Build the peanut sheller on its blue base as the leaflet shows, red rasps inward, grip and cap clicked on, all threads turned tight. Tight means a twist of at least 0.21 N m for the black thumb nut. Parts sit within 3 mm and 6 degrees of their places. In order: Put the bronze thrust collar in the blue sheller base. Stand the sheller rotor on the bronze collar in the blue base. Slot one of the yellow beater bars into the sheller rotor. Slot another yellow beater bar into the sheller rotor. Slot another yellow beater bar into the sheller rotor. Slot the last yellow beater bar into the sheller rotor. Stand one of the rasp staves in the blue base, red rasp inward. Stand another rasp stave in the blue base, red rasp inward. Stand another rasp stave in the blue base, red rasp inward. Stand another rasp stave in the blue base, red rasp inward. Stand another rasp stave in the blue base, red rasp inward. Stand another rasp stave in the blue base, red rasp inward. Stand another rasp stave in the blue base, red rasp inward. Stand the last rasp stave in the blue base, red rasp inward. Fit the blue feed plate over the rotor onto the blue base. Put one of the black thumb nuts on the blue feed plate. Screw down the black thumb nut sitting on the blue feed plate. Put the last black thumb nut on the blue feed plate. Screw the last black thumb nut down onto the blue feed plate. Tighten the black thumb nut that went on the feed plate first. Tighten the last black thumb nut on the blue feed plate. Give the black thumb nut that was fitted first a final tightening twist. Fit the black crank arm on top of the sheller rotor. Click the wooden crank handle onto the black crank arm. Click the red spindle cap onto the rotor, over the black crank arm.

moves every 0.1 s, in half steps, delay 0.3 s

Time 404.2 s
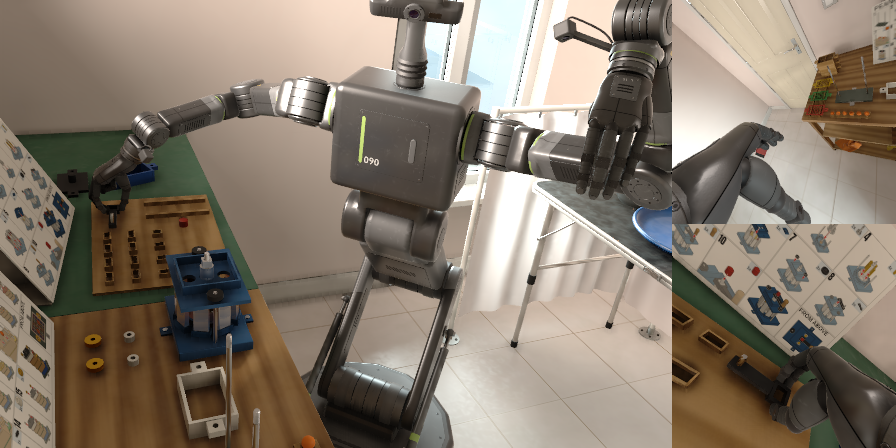C528 R374694615500600500406500467026t515525624i523566625m506566625r490541558l479540552e452638678 L595584460500600500540500591096t515512623i521394624m504394625r487393622l472396602e644600502

R572442400500414500500e468474486
R574446399500412500500e458482474
R575448398499410498500e447488463
R575450398499410498500e437486450
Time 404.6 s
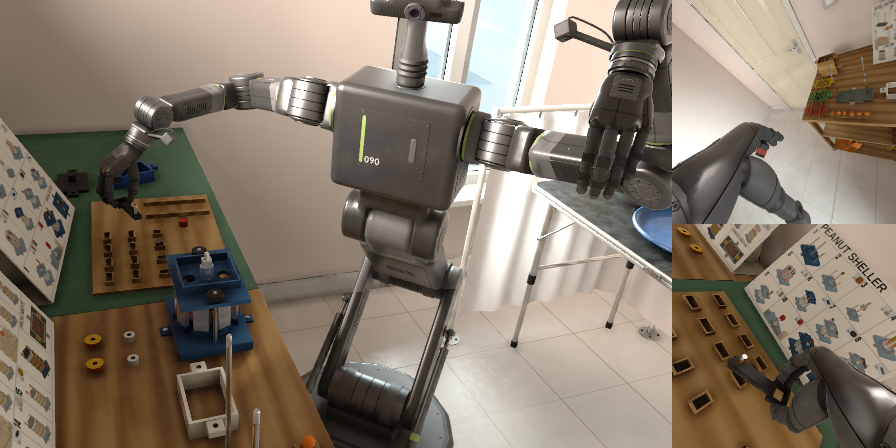C528 R386682599500600501432500426026t515525624i523566625m506566625r490542556l478541551e450633679 L596584460500600500540500591096t515512623i521394624m504394625r487393622l472396602e644599502

R575454397499410498500e428482438
R575454397499410498500e420472419
R575456397499410498500e417460405
R577458396499410498500
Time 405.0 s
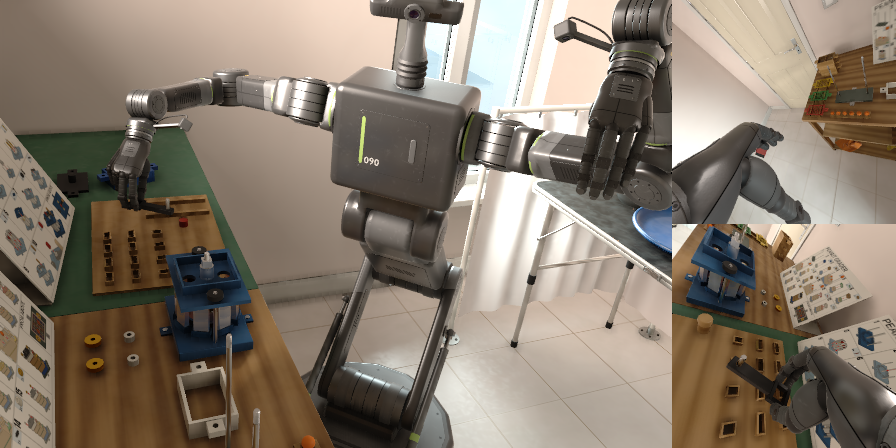C528 R401671579499600501489501401026t515525624i524566625m506566625r490542556l478541551e440629672 L596584459500600500540500591096t515512623i521394624m504394625r487393622l472396602e644600502

R577460398499410498500
R577460396500408500500
R577462396500408500500e450430346
R577464398500408500500e468428336
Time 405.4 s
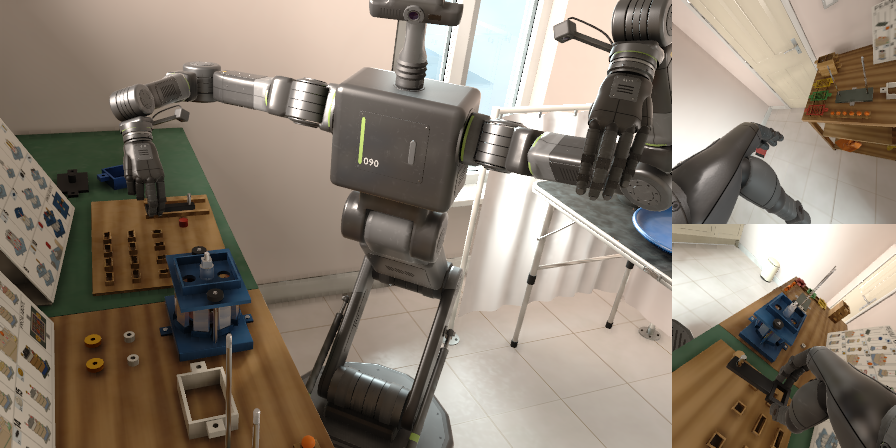C528 R416663558499600500550500413026t515525624i524566625m506566625r490542556l478541551e424622654 L595584459500600500540500591096t515512623i521394624m504394625r487393622l472396602e644600502

R577466398500410500500e485438324
R579470397500408500500e506450317
R579476397499410498500e526462314
R575484403500414500500e544472325
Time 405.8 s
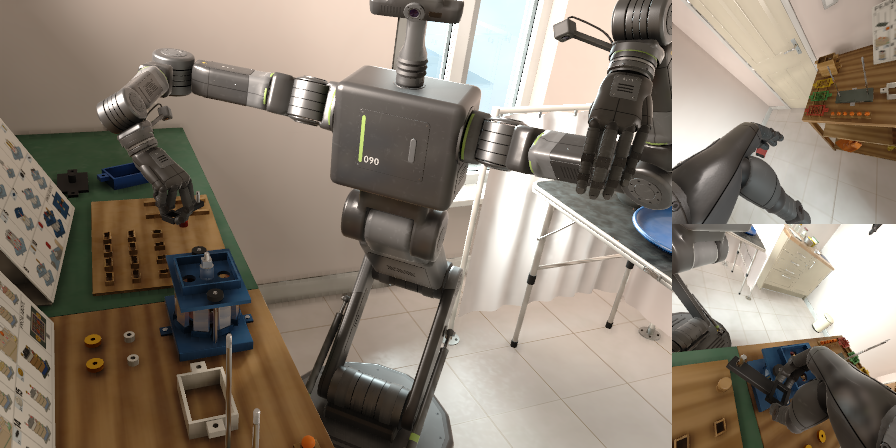C528 R432656537499600500592501462026t515525624i524566625m506566625r490542556l478541551e413608624 L595584459500600500540500591096t515512623i521394624m504394625r487393622l472396602e644599502

R561498424500430500500
R542512450498452501500
R521520476498476501500
R506516494498490501500
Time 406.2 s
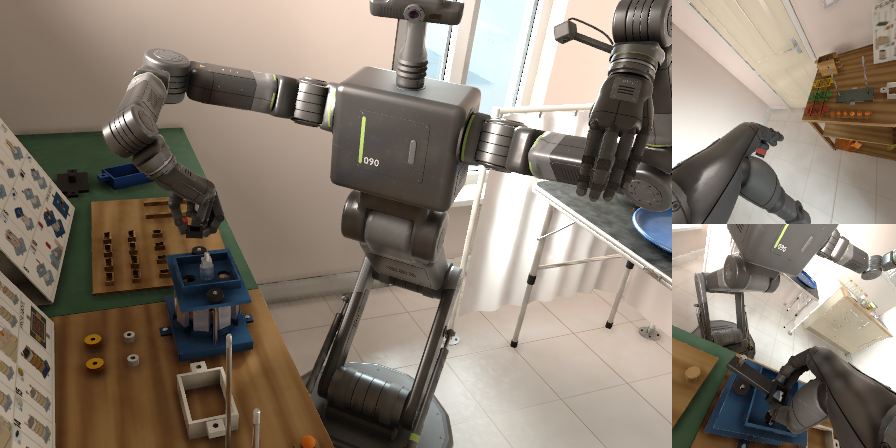C528 R447652517500600500598500522026t515525624i524566625m506566625r490542556l478541551e417600587 L595584459500600500540500591096t515512623i521394624m504394625r487393622l472396602e644600502

R499508503
Rt501524493m499487495r500501500
R499502503
hold
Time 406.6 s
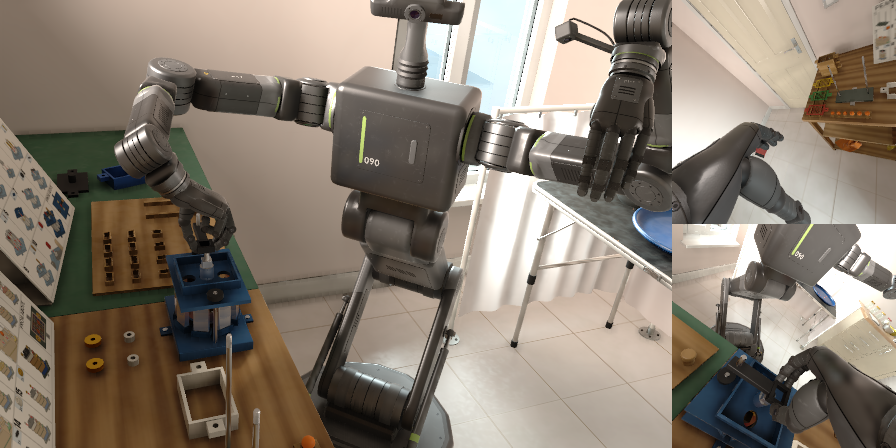C528 R451655512500600500593500538026t515525624i524566625m506566625r490542556l478541551e422601574 L596584459500600500540500591096t515512623i521394624m504394625r487393622l472396602e644600502

hold
R501498502
hold
hold
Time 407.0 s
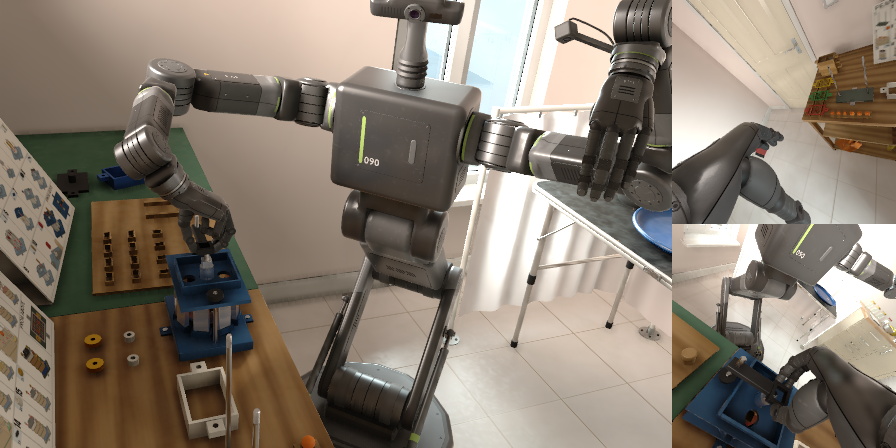C528 R451656512500600500593501538026t514525624i524566625m506566625r490543556l478541551e422602574 L596584459500600500540500591096t515512623i521394624m504394625r487393622l472396602e644600502

hold
hold
R500498506
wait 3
R503506501505500509500
R509514501511498520500
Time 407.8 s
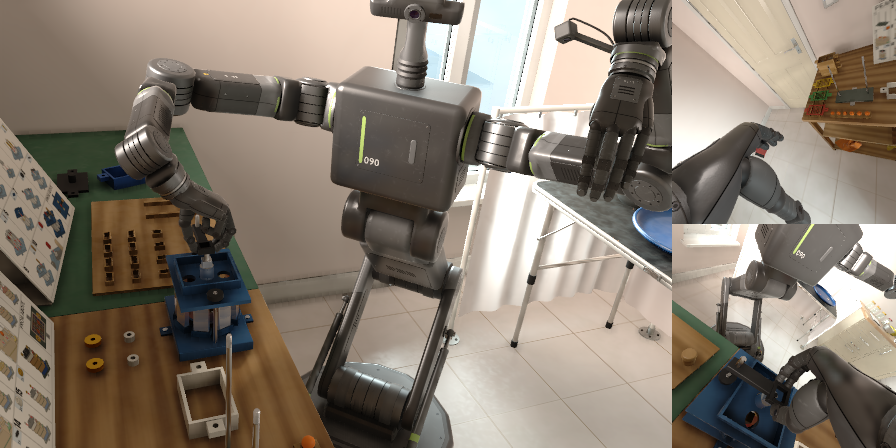C528 R451656512500600500593501538026t514525624i524566625m506566625r490543556l478541551e422602575 L596584459500600500540500591096t515512623i521394624m504394625r487393622l472396602e644600502

R515518499513498525500
R515516499512498523500
R508512499507500515500e514492478
R503508501e507494489
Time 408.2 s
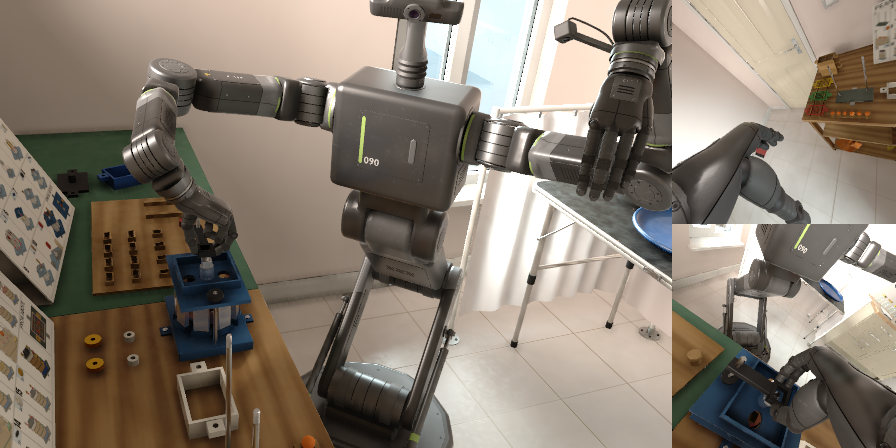C528 R452658512491600504592506539026t514525624i524566625m506566625r490543556l478541551e423601573 L595584459500600500540500591096t515512623i521394624m504394625r487393622l472396602e644600502

R497504503
R496502506
R494500506
R491498505
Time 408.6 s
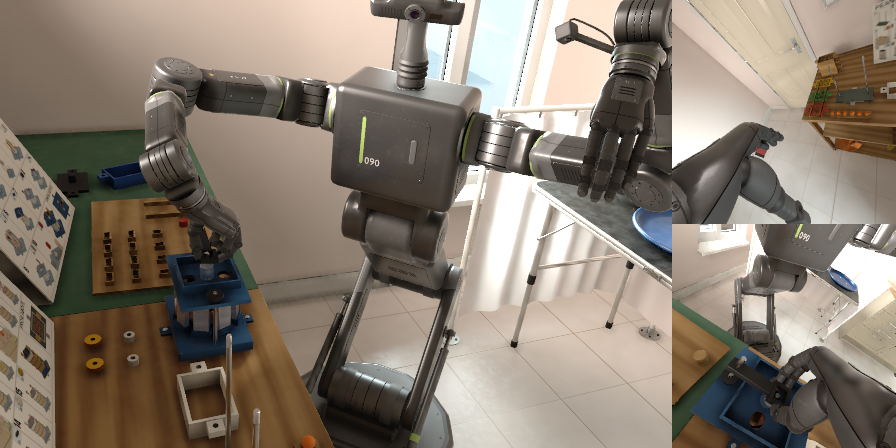C528 R453661512483598509591513539026t514525624i524566625m506566625r490543556l478541551e426600568 L596585459500600500540500591096t515512623i521394624m504394625r487393622l472396602e644600502

R493500504499500498500
R495502504498500494500t503525493
R495502504494500489500
R493502504493500485500
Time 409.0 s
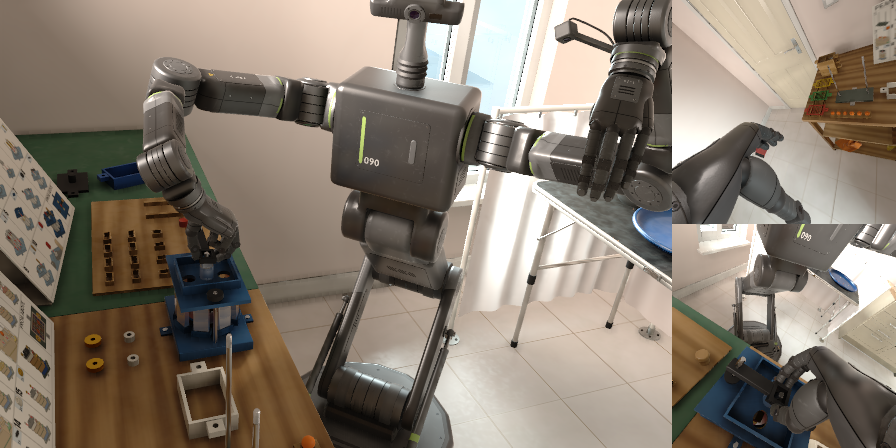C528 R452661512483598508591513539026t513525624i524566625m506566625r490543556l478541551e425600569 L596584459500600500540500591096t515512623i521394624m504394625r487393622l472396602e644600502

R496504506492500482500
R497506503494500481500
R497506503495500485500
R499504503497500491500
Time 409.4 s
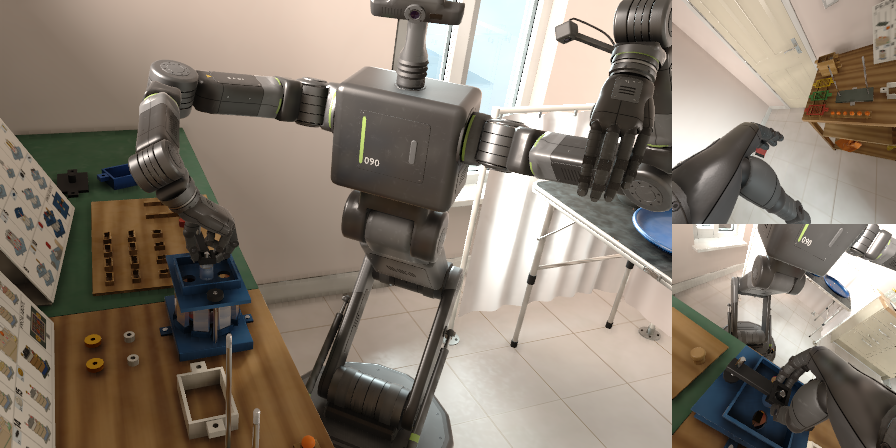C528 R452662512491599505592507539026t513525625i524566625m506566625r490543556l478541551e424602571 L596584459500600500540500591096t515512623i521394624m504394625r487393622l472396602e644600502

hold
hold
hold
R501502502
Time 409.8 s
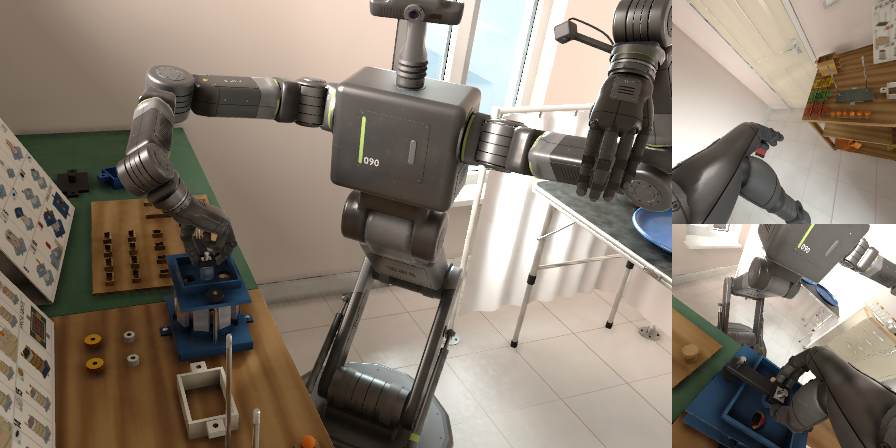C528 R452663512500600501592499539026t514525625i524566625m506566625r490543556l478541551e422605574 L595584459500600500540500591096t515512623i521394624m504394625r487393622l472396602e644600502

R501508502t503519495i499491498m500490497
Rt501506499i500497499m500497499
Rt500499500i500501500m500501500
Rt499499500i500501500
R499500503t500499500i500502500m500502500
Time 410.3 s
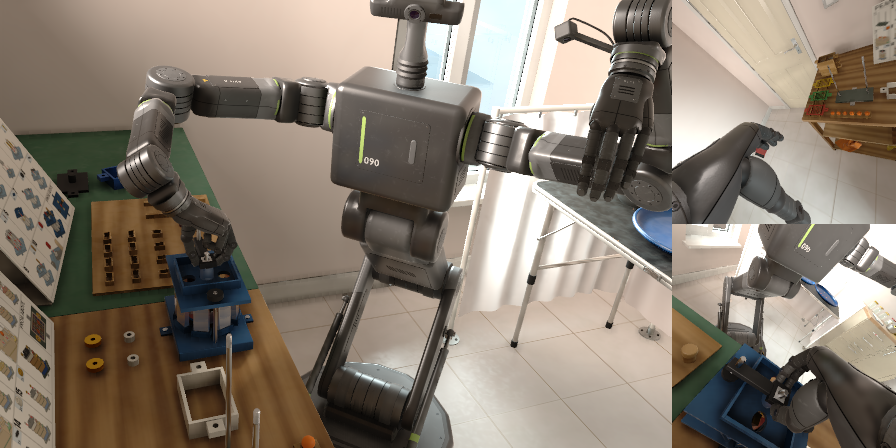C528 R452664512500600501592499539026t514525625i524566625m506566625r490543556l478541551e422606573 L596584459500600500540500591096t515512623i521394624m504394625r487393622l472396602e644600502

Rt500498500i500502500m500502500
Rt500495500i500506500m500506500r500499501l500499501
Rm500506500r500499504l501498503
Rt501498500l501498505
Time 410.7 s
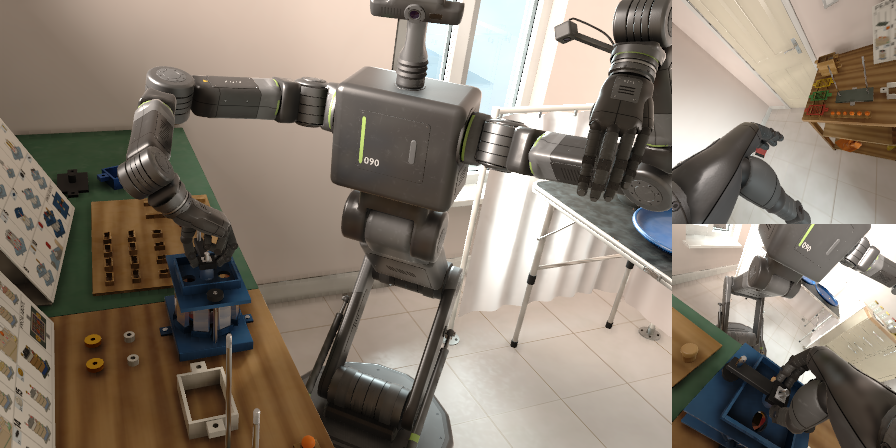C528 R452664512500600501592499539031t514523625i524568626m506568626r490543556l478541551e422606573 L596584459500600500540500591096t515512623i521394624m504394625r487393622l472396602e644600502

Rr500499507
hold
Rr500499505l500500502
Rr500500502l500500502
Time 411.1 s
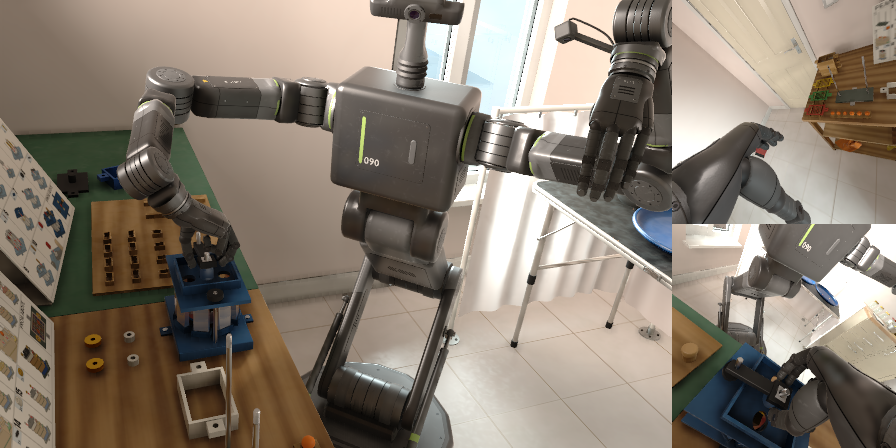C528 R452665512500600502592499539040t514519625i524574626m506574626r490541560l479539555e422606573 L596584459500600500540500591096t515512623i521394624m504394625r487393622l472396602e644600502

Rr500500502
R501494502l500500502
R501468502e503480501
R500442506
R495428523498494501500l501500501
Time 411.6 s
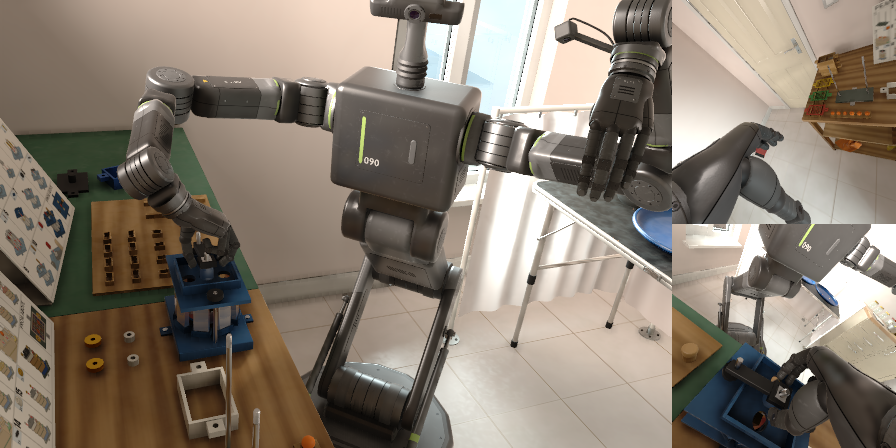C528 R452664512500600502592499539040t515519625i524574626m506574626r490541565l478539558e422606573 L596584459500600500540500591096t515512623i521394624m504394625r487393622l472396602e644600502

R488436546500486500500
R477456582500474500500
R469480610499466498500e470494580
R466512623499464498500e468508591
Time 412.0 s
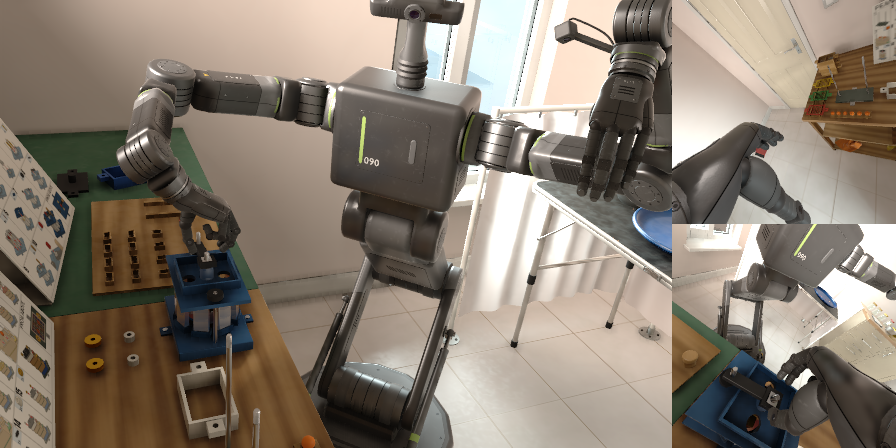C528 R452655514500600501592500540040t515519625i524574626m506574626r490540566l478539559e421602575 L596584459500600500540500591096t515512623i521394624m504394625r487393622l472396602e644600502

R467542621500464500500e472518592
R471572607500466500500
R477594588502472499500
R484608565502480499500
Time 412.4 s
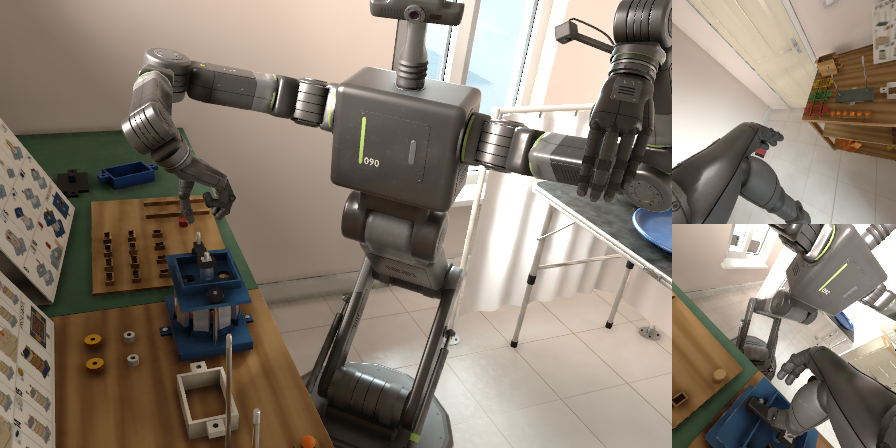C528 R446651533500600500581500558040t515519625i524574626m506574626r490541566l479539559e416600590 L596584459500600500540500591096t515512623i521394624m504394625r487393622l472396602e644600502

R489610542500488500500
R495594523500494500500e497526505
R497570510
R499538503
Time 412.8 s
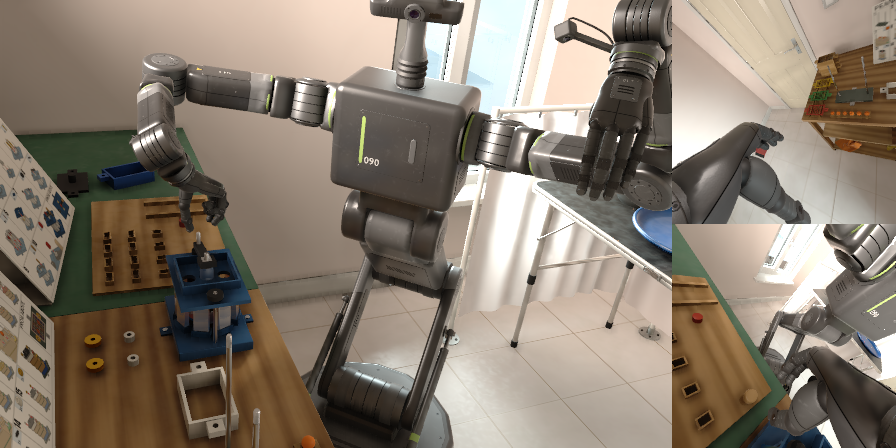C528 R442668551500600500568500573040t515519625i524574626m506574626r490540566l479539559e412608603 L596584459500600500540500591096t515512623i521394624m504394625r487393622l472396602e644600502

R501518502
R501506502
hold
R500500500
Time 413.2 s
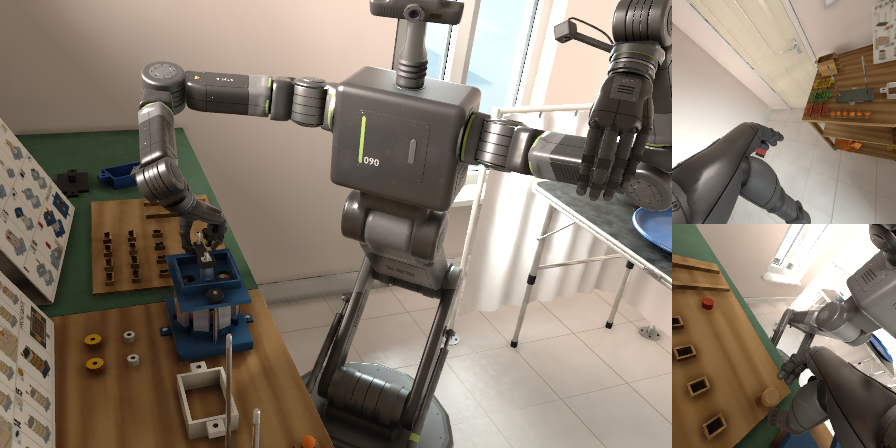C528 R441684554500600500566500575040t515519625i524574626m506574626r490540566l479539559e412613603 L595584459500600500540500591096t515512623i521394624m504394625r487393622l472396602e644600502

R500500500
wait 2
R501498502
R501508502500498500500
R503526501
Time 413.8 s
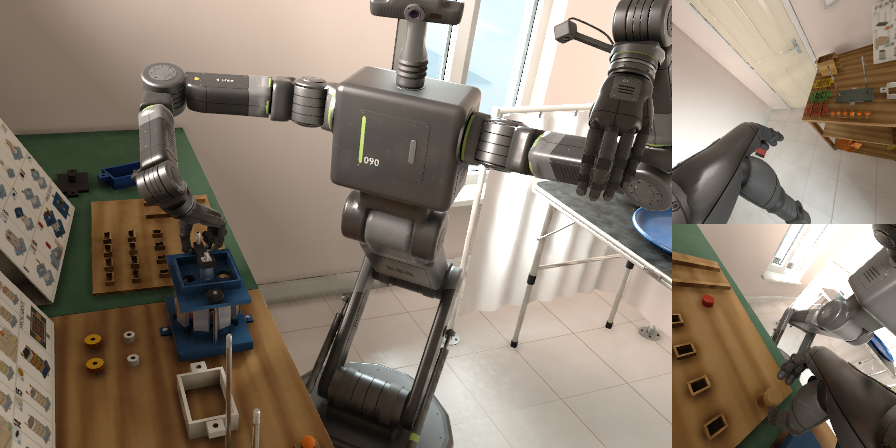C528 R441685554500600500566500575040t515519625i524574626m506574626r490540566l479539559e412613603 L595584459500600500540500591096t515512623i521394624m504394625r487393622l472396602e644600502

R503538501
R503540501
R500532500
R501524502
R501514502
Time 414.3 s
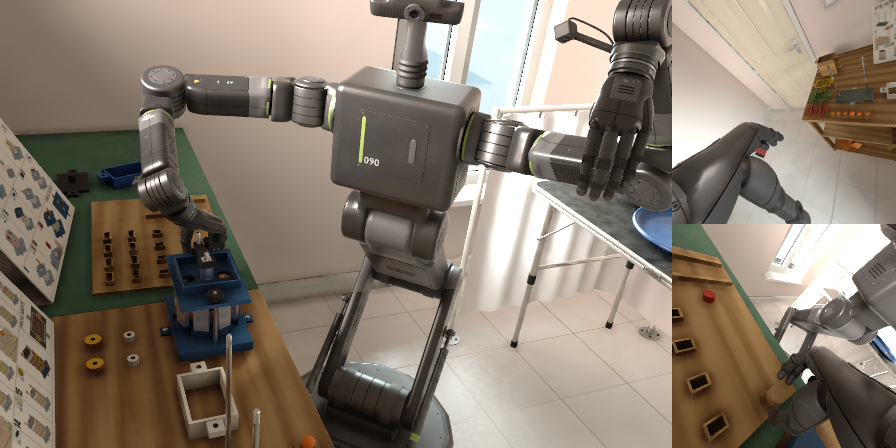C528 R441690554500600500566500575040t515519625i524574626m506574626r490540566l479539559e412615602 L596584459500600500540500591096t515512623i521394624m504394625r487393622l472396602e644600502

hold
hold
Rt500504500i500497500m500497500
Rt500506500i500494500m500494500
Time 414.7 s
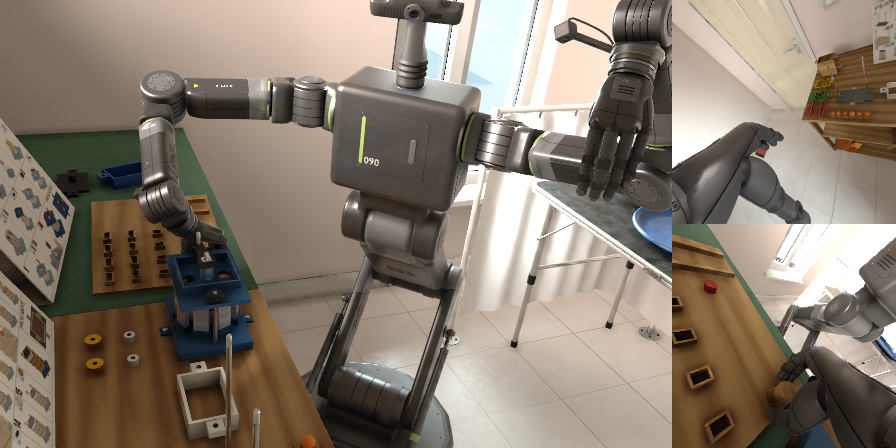C528 R441695554500600500566500575040t515519625i524574626m506574626r490540566l479539559e412617601 L595584459500600500540500591096t515512623i521394624m504394625r487393622l472396602e644600502

Rt500506500
Rt500506500i500494500m500494500
Rt500506500i500494500m500494500
Rt500506500i500494500m500494500
Rt500505500i500494500m500494500
